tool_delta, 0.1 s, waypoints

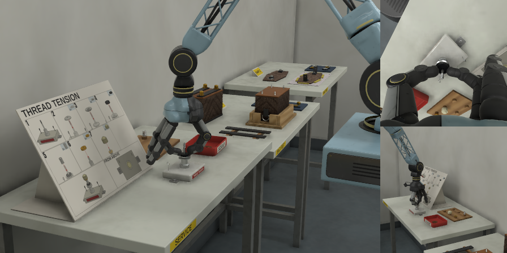R -17 513 1561, 0 100 1, -96 1 -28, 16, tips 0 -23 158, 30 106 172, 0 17 160, -30 96 176. Camera 578, 0 27 96, 100 0 0

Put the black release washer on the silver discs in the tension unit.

R500500500500500500501t500499500i500501499m500501500r500500500
